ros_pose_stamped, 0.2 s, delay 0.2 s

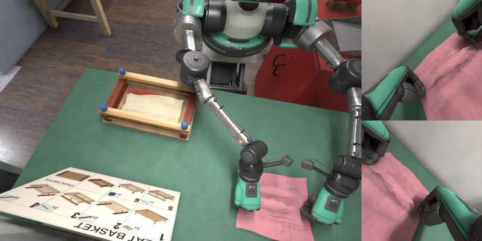R 753 32 815, 0 0 -100, 99 11 0, 0, tips 9 43 121, 18 48 122, 7 45 63, -10 43 56, -22 42 51. L 765 228 815, 0 0 -100, -97 24 0, 0, tips 12 -41 122, 17 -48 123, 7 -45 63, -10 -43 56, -22 -42 51. Base. Camera 845 -183 1511, -48 -4 -88, -10 100 1
right_pose: {position: {x: 0.7530, y: 0.0319, z: 0.8154}, orientation: {x: 0.669, y: 0.743, z: -0.003, w: 0.000}}
right_gripper: {position: 0.0000}
right_thumb: {thumb_x: 0.0095, thumb_y: 0.0434, thumb_z: 0.1211}
right_index: {index_x: 0.0175, index_y: 0.0477, index_z: 0.1222}
right_middle: {middle_x: 0.0066, middle_y: 0.0448, middle_z: 0.0629}
right_ring: {ring_x: -0.0100, ring_y: 0.0432, ring_z: 0.0560}
right_little: {little_x: -0.0219, little_y: 0.0416, little_z: 0.0511}
left_pose: {position: {x: 0.7654, y: 0.2282, z: 0.8148}, orientation: {x: -0.615, y: 0.789, z: 0.003, w: 0.000}}
left_gripper: {position: 0.0000}
left_thumb: {thumb_x: 0.0122, thumb_y: -0.0410, thumb_z: 0.1222}
left_index: {index_x: 0.0174, index_y: -0.0484, index_z: 0.1229}
left_middle: {middle_x: 0.0066, middle_y: -0.0448, middle_z: 0.0625}
left_ring: {ring_x: -0.0104, ring_y: -0.0434, ring_z: 0.0561}
left_little: {little_x: -0.0219, little_y: -0.0419, little_z: 0.0506}
base: {forward: 0.0000, left: 0.0000, turn_left: 0.000}

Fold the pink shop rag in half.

right_pose: {position: {x: 0.7535, y: 0.0324, z: 0.8222}, orientation: {x: 0.669, y: 0.743, z: -0.003, w: 0.000}}
right_thumb: {thumb_x: 0.0177, thumb_y: 0.0629, thumb_z: 0.1123}
right_index: {index_x: 0.0215, index_y: 0.0300, index_z: 0.1123}
right_ring: {ring_x: -0.0098, ring_y: 0.0436, ring_z: 0.0555}
right_little: {little_x: -0.0215, little_y: 0.0414, little_z: 0.0515}
left_pose: {position: {x: 0.7651, y: 0.2282, z: 0.8214}, orientation: {x: -0.615, y: 0.789, z: 0.003, w: 0.000}}
left_thumb: {thumb_x: 0.0177, thumb_y: -0.0626, thumb_z: 0.1126}
left_index: {index_x: 0.0215, index_y: -0.0292, index_z: 0.1124}
left_middle: {middle_x: 0.0066, middle_y: -0.0448, middle_z: 0.0629}
left_ring: {ring_x: -0.0106, ring_y: -0.0437, ring_z: 0.0560}
left_little: {little_x: -0.0214, little_y: -0.0417, little_z: 0.0509}
base: {forward: 0.0000, left: 0.0001, turn_left: 0.000}
